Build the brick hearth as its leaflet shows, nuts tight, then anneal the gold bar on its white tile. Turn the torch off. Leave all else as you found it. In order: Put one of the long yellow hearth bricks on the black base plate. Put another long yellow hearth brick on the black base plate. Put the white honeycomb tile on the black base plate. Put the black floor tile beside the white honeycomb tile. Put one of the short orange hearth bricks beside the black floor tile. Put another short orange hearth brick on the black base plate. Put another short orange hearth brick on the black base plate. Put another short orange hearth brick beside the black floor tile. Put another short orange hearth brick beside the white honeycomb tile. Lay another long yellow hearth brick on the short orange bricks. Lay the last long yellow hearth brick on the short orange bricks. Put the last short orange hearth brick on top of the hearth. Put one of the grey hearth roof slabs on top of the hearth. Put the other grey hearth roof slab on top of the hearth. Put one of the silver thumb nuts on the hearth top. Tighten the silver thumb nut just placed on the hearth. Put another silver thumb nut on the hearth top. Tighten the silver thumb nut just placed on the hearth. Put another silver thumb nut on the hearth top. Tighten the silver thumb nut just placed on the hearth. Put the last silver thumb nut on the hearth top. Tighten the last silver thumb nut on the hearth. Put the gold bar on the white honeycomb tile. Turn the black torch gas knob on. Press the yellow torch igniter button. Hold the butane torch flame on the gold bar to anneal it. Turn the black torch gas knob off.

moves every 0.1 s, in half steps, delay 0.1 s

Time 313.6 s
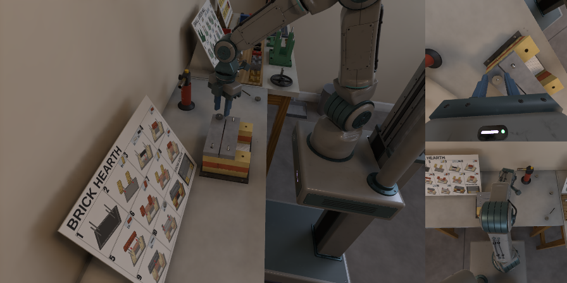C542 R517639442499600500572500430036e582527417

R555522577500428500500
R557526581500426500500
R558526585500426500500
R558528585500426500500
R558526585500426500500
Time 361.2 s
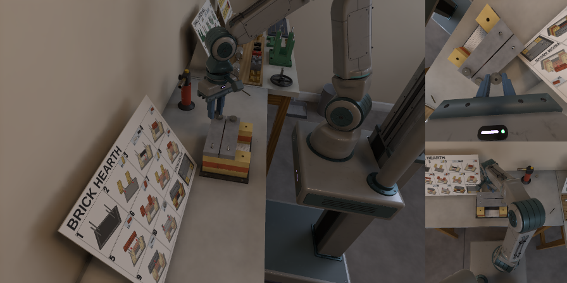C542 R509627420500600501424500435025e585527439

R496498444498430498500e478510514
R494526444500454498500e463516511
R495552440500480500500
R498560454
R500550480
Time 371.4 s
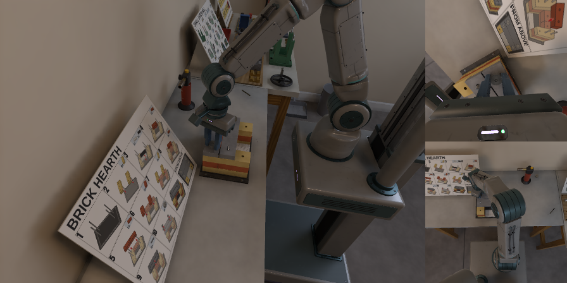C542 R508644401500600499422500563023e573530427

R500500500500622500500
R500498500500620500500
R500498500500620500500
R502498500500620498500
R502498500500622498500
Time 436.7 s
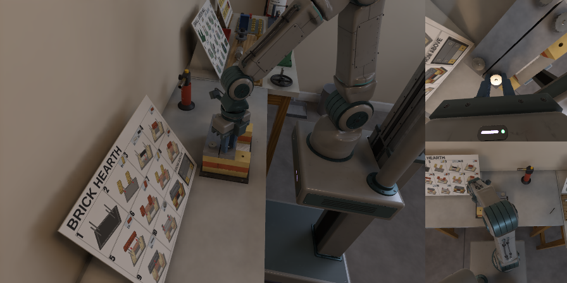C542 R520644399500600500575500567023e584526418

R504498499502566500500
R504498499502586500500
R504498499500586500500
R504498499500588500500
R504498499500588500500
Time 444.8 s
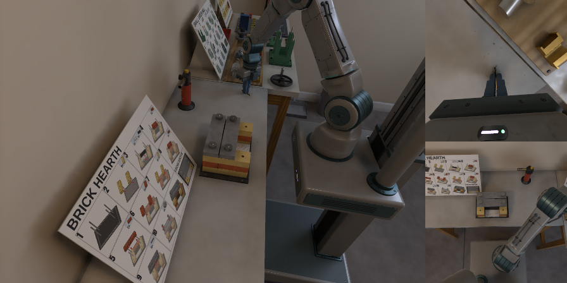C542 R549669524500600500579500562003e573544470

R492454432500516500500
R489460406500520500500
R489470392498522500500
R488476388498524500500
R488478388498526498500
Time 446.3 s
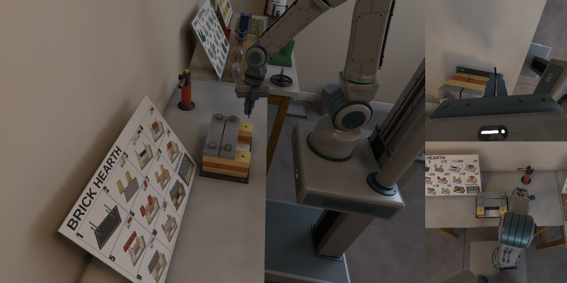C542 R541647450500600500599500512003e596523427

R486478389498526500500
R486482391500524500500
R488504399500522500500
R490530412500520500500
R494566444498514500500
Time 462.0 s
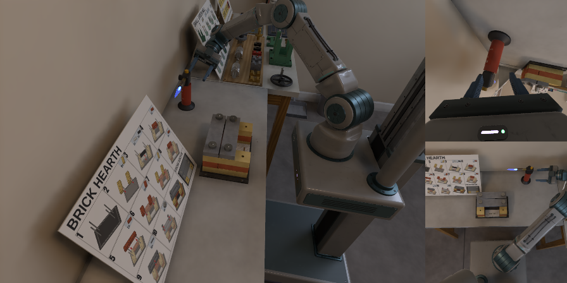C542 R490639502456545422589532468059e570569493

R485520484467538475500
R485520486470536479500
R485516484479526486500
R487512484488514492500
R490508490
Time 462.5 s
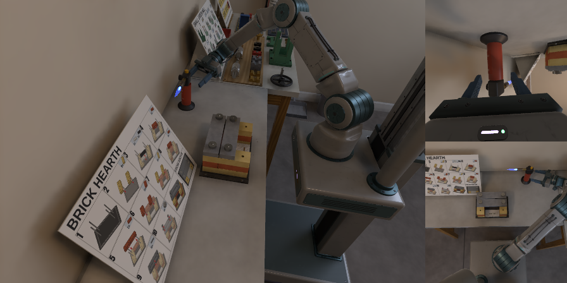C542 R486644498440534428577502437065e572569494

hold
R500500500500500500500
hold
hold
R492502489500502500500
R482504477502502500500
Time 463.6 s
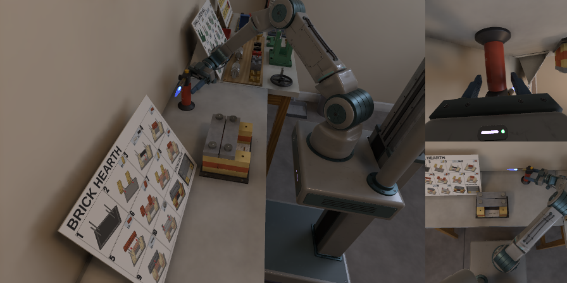C542 R479648490438534429575500434065e567569491

hold
R498500500
R500498500500500500460
R500498500500500500460
R500500500500500500460
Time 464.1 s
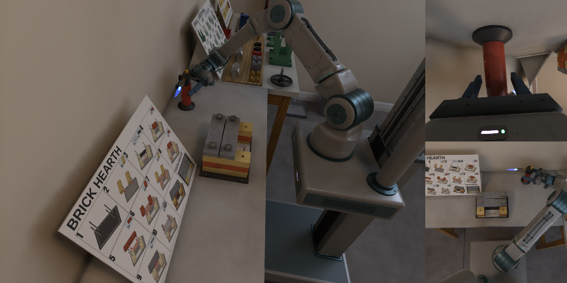C542 R477649487438534429575500434063e566569491

R500500500500500500490
R500500500500500500490
R500500500500500500490
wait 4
R500482500
R504464497500500502500
R513454481507494507500
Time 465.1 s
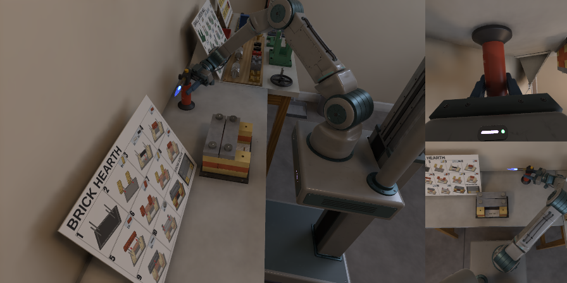C542 R477647487438534429575500434041e566569491

R524460465515486514500
R533468449522480518500
R541472444524478520500
R544474439526478522500
R542474440526476522500
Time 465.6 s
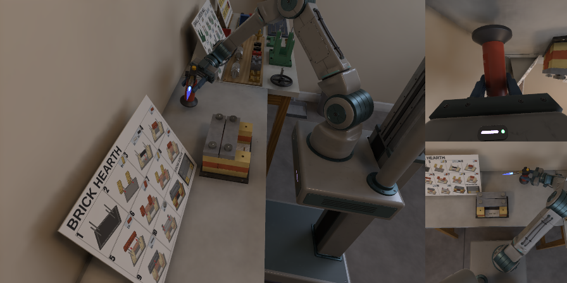C542 R484639477443538427582520446041e571558485

R542476440526476522500
R542476441526476522500
R542476441524478522500
R541476444524478522500
R539480444526476522500
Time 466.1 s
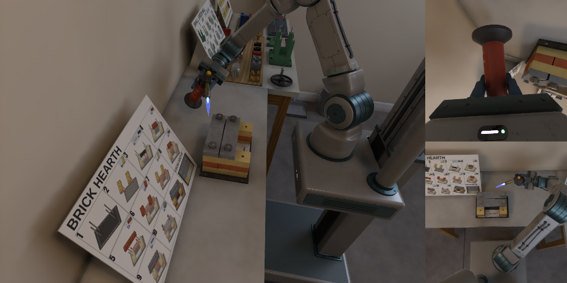C542 R495633462449544426584546470041e578546476

R539480446526476522500
R537482448526476522500
R536484451526478522500
R534486451526478522500
R532486453526478522500
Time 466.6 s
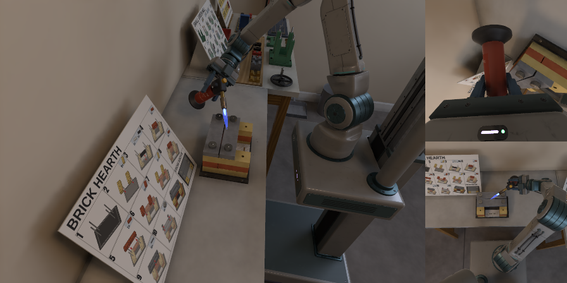C542 R504629449455552428576565500041e585536465

R531488456526476522500
R529490460526476522500
R527492460526476522500
R528492462526478522500
R526494463524478522500
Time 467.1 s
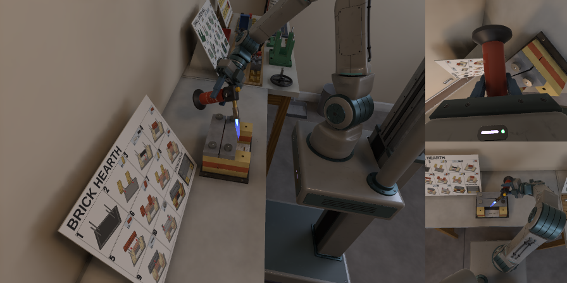C542 R511626438458560432559575530041e592529454

R524494465524478522500
R523496467526478522500
R523496467526478522500
R522496465526476522500
R521496468527476524500
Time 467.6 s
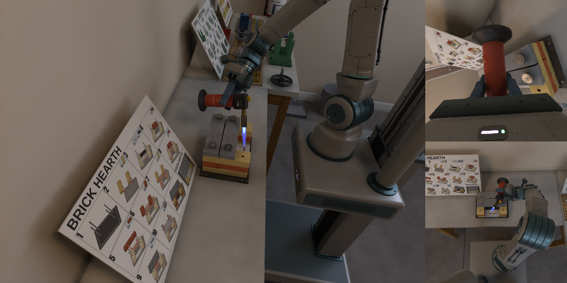C542 R517626430458567438536574556041e598524442

R521498470526478522500
R519500472524480520500
R514508477517484515500
R509520480512490510500
R505532485
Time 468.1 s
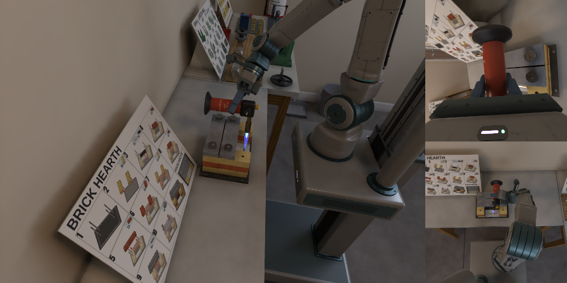C542 R522627423457571445513566574041e604522431

R502536489
R501524496
hold
hold
R500498500
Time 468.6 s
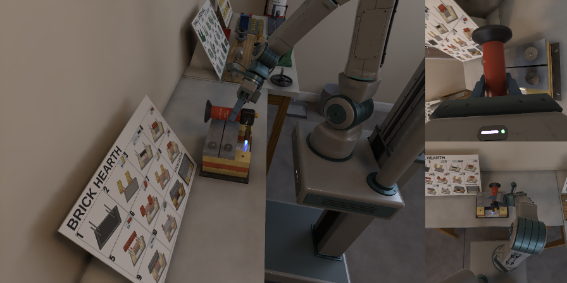C542 R522632421457572445512565575041e601522435

hold
hold
R500498500500500502500
hold
hold
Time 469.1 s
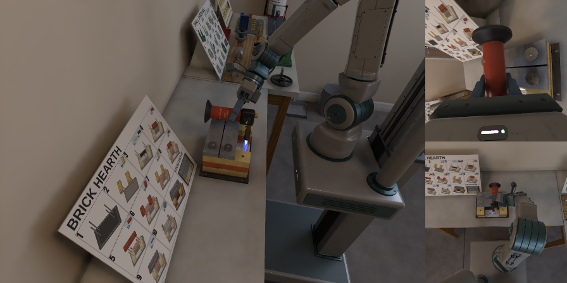C542 R522632421456572445512565575041e601522435

hold
hold
hold
hold
hold
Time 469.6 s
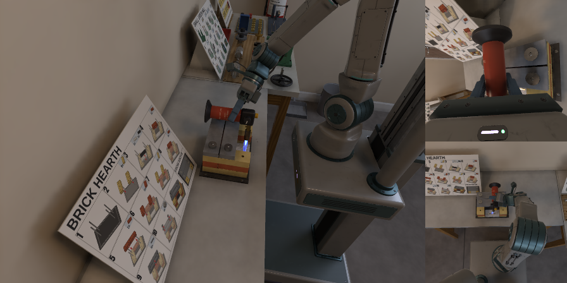C542 R522632421456572445512565575041e601522435

hold
hold
hold
hold
hold
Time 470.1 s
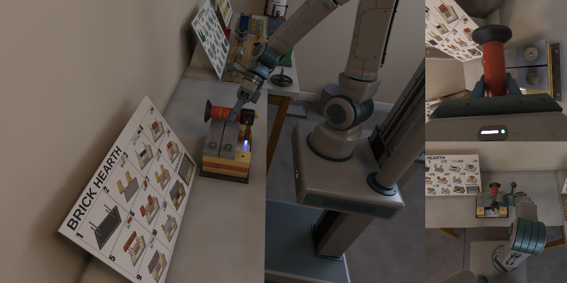C542 R522632421456572445512565575041e601522435

hold
hold
hold
hold
hold
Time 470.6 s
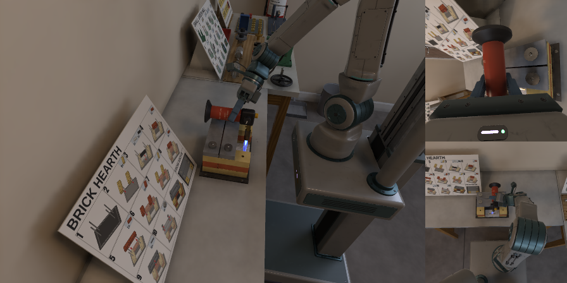C542 R522632421456572445512565575041e601522435

hold
hold
hold
hold
hold
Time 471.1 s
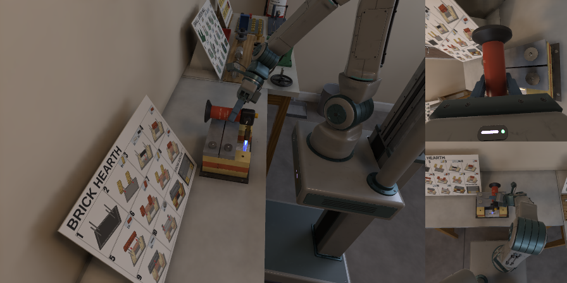C542 R522632421456572445512565575041e601522435

hold
hold
hold
hold
hold
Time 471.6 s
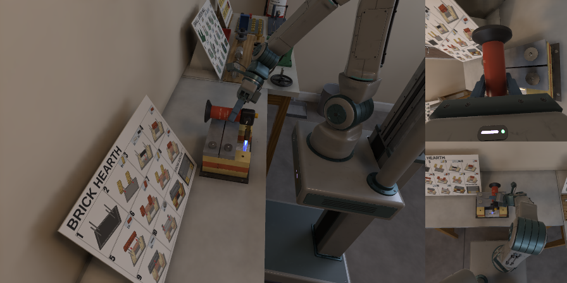C542 R522632421456572445512565575041e601522435

hold
hold
hold
hold
hold
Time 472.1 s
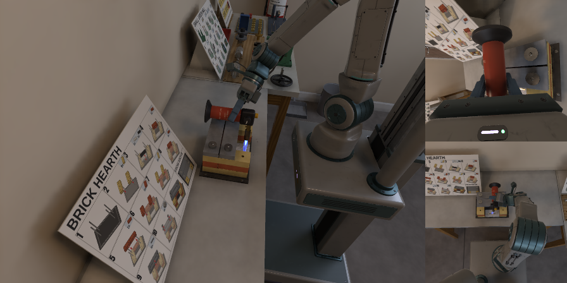C542 R522632421456572445512565575041e601522435

hold
hold
hold
hold
hold
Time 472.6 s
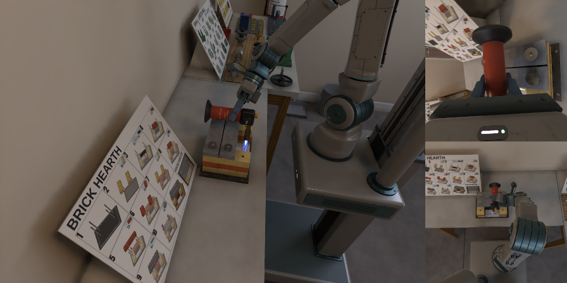C542 R522632421456572445512565575041e601522435

hold
hold
hold
hold
hold
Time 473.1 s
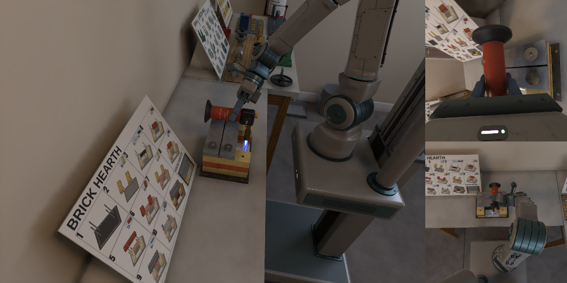C542 R522632421456572445512565575041e601522435

hold
hold
hold
hold
hold
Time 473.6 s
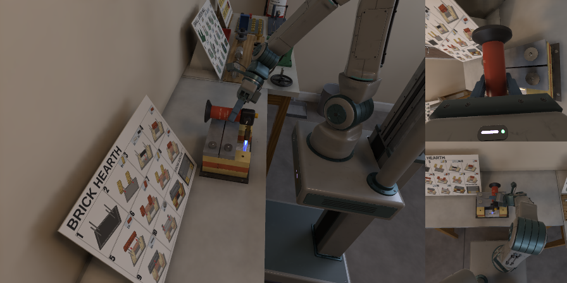C542 R522632421456572445512565575041e601522435

hold
hold
hold
hold
hold
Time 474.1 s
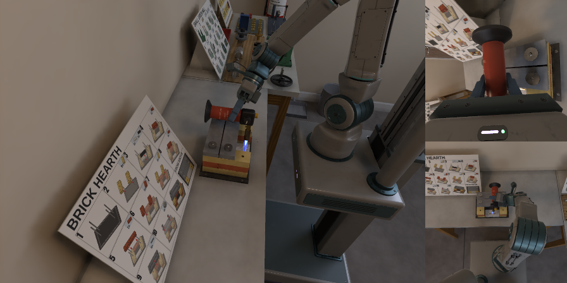C542 R522632421456572445512565575041e601522435

hold
hold
hold
hold
hold
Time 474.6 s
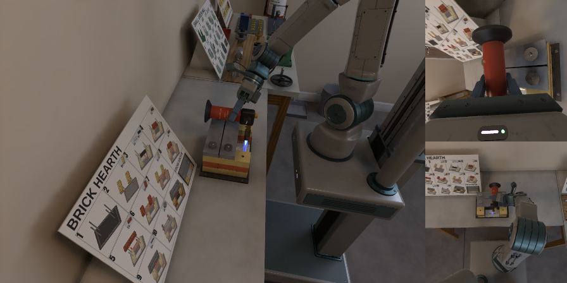C542 R522632421456572445512565575041e601522435

hold
hold
hold
hold
hold
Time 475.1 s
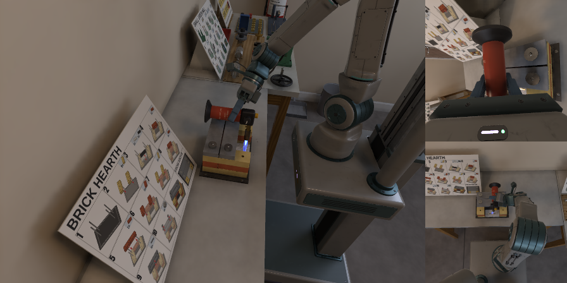C542 R522632421456572445512565575041e601522435

hold
hold
hold
hold
hold
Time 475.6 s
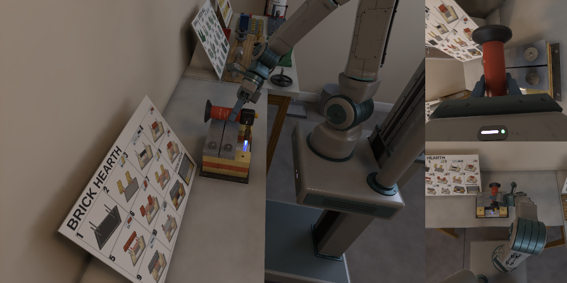C542 R522632421456572445512565575041e601522435

hold
hold
hold
hold
hold
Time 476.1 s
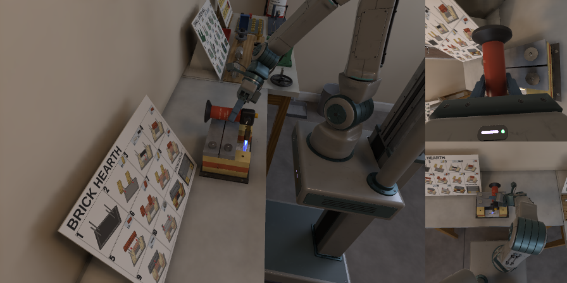C542 R522632421456572445512565575041e601522435

hold
hold
hold
hold
hold
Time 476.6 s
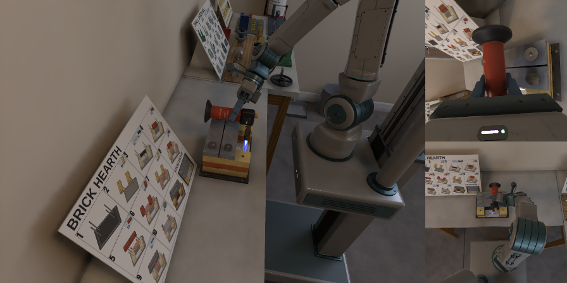C542 R522632421456572445512565575041e601522435

hold
hold
hold
hold
hold
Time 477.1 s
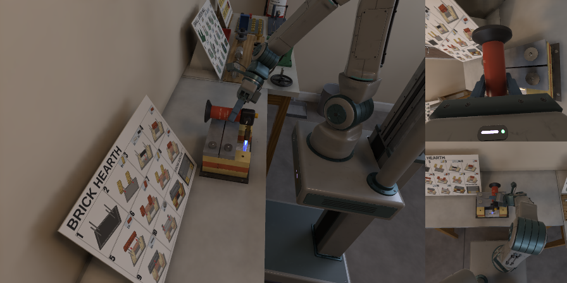C542 R522632421456572445512565575041e601522435

hold
hold
hold
hold
hold
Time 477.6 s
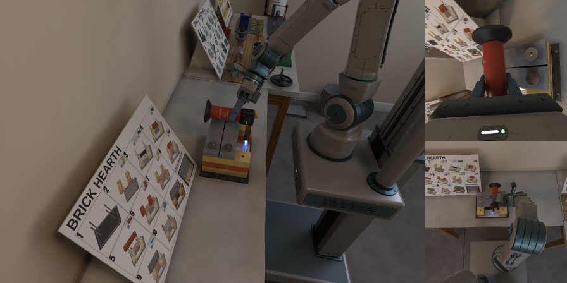C542 R522632421456572445512565575041e601522435

hold
hold
hold
hold
hold
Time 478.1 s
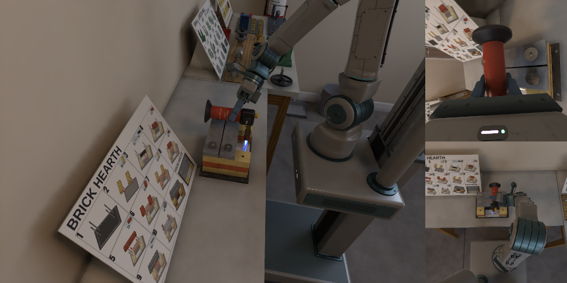C542 R522632421456572445512565575041e601522435

hold
hold
hold
hold
hold
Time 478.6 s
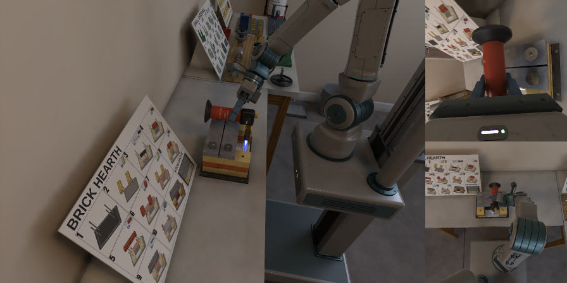C542 R522632421456572445512565575041e601522435

hold
hold
hold
hold
hold
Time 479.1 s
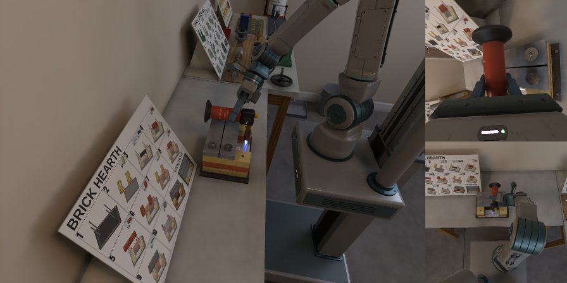C542 R522632421456572445512565575041e601522435

hold
hold
hold
hold
hold
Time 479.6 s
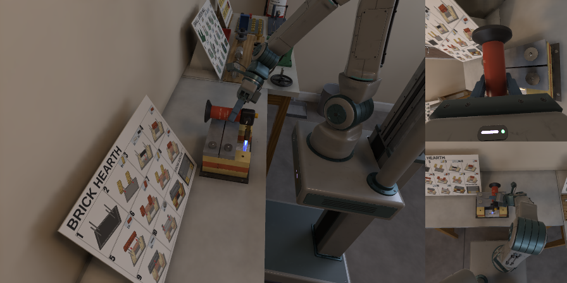C542 R522632421456572445512565575041e601522435

hold
hold
hold
hold
hold
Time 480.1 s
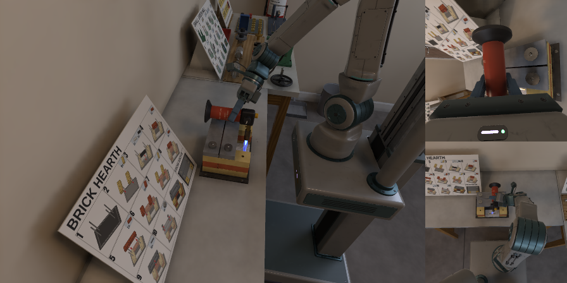C542 R522632421456572445512565575041e601522435

hold
hold
hold
hold
hold
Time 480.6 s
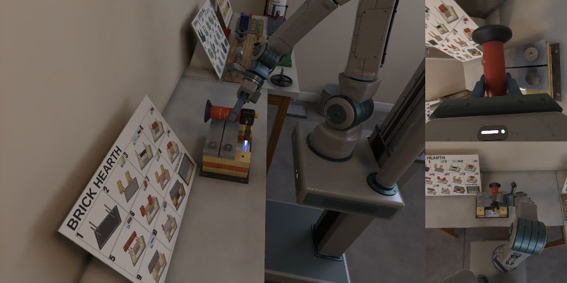C542 R522632421456572445512565575041e601522435

hold
hold
hold
hold
hold
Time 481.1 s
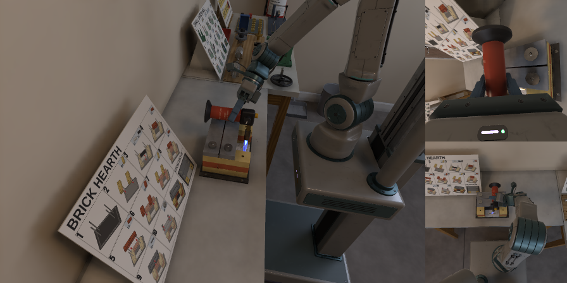C542 R522632421456572445512565575041e601522435

hold
hold
hold
hold
hold
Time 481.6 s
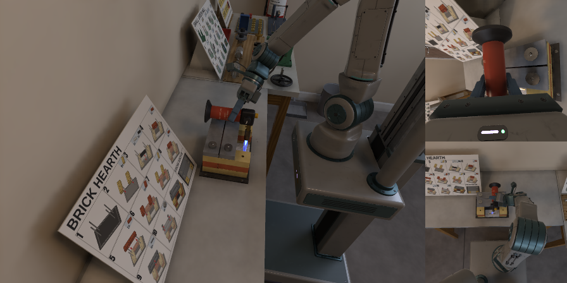C542 R522632421456572445512565575041e601522435

hold
hold
hold
hold
hold
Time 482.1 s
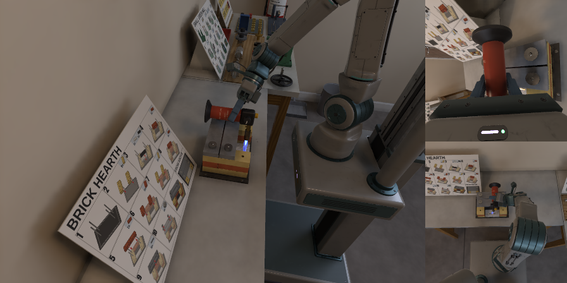C542 R522632421456572445512565575041e601522435

hold
hold
hold
hold
hold
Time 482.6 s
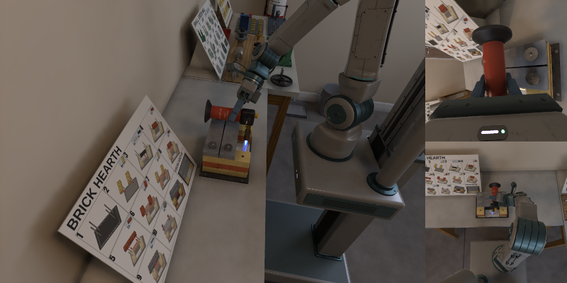C542 R522632421456572445512565575041e601522435

hold
hold
hold
hold
hold
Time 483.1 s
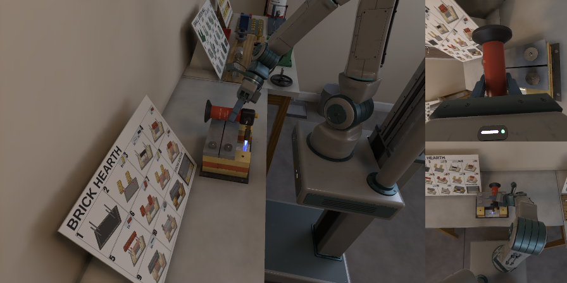C542 R522632421456572445512565575041e601522435

hold
hold
hold
hold
hold
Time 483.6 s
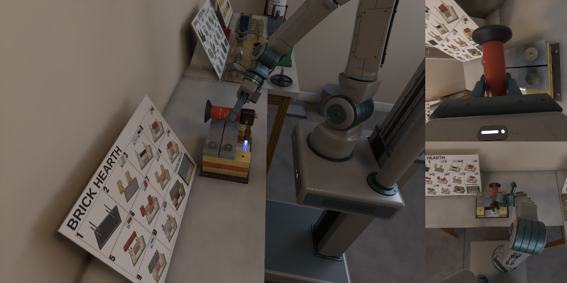C542 R522632421456572445512565575041e601522435

hold
hold
hold
hold
hold
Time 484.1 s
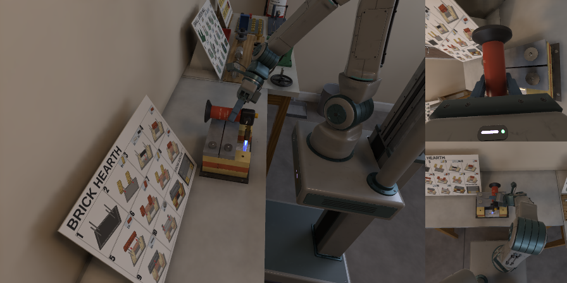C542 R522632421456572445512565575041e601522435

hold
hold
hold
hold
hold
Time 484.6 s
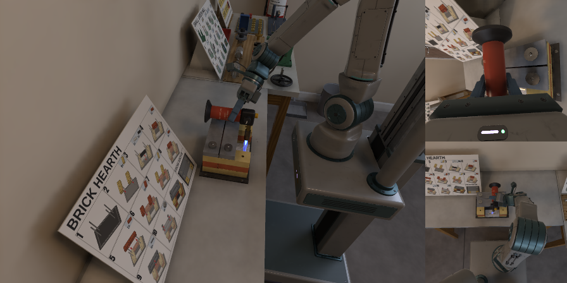C542 R522632421456572445512565575041e601522435

hold
hold
hold
hold
hold
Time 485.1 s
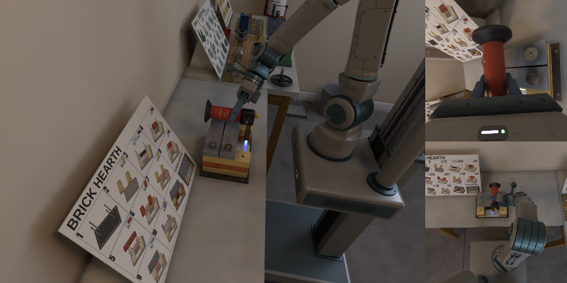C542 R522632421456572445512565575041e601522435

hold
hold
hold
hold
hold
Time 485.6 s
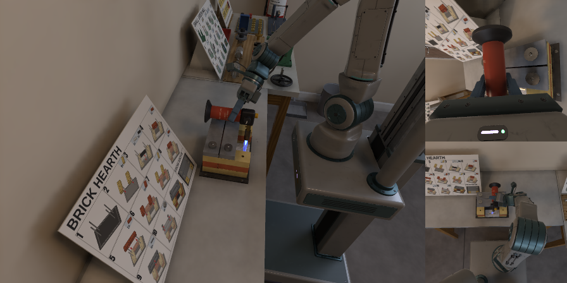C542 R522632421456572445512565575041e601522435

hold
hold
hold
hold
hold
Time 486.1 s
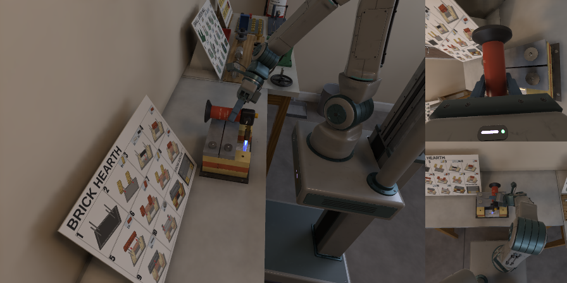C542 R522632421456572445512565575041e601522435

hold
hold
hold
hold
hold
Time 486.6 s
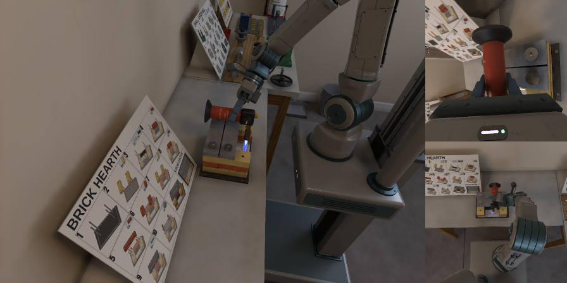C542 R522632421456572445512565575041e601522435

hold
hold
hold
hold
hold
